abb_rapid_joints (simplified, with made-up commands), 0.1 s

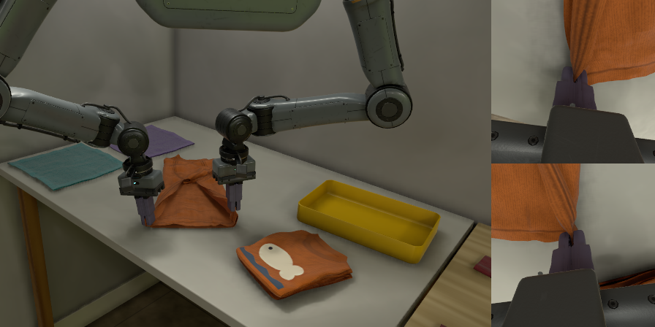R joints -8 28 -63 111 -41 -83 97, 104 -67 56, -1 -5 -100, 17 -98 5, 3. L joints -20 36 -42 109 -39 -59 61, 123 142 19, -7 -14 -99, -46 -88 15, 3. Torso joints 616. Base. Camera -877 160 612, 89 -23 -40, -22 -97 6
T_ROB_R: MoveAbsJ [-7.9,28.0,-63.0,110.6,-40.7,-83.2,96.5], v10, fine, tool0;
T_ROB_R: g_MoveTo 3.3;
T_ROB_L: MoveAbsJ [-20.0,36.3,-42.0,108.9,-38.8,-59.4,60.7], v10, fine, tool0;
T_ROB_L: g_MoveTo 2.6;
Set_torso [616.2];
Set_base [0.0,0.0,0.0];

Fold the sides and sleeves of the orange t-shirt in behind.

T_ROB_R: MoveAbsJ [-8.4,24.6,-63.7,108.7,-38.1,-88.6,98.6], v150, fine, tool0;
T_ROB_R: g_MoveTo 0.0;
T_ROB_L: MoveAbsJ [-20.5,36.1,-40.1,108.9,-41.9,-57.9,62.3], v80, fine, tool0;
T_ROB_L: g_MoveTo 0.8;
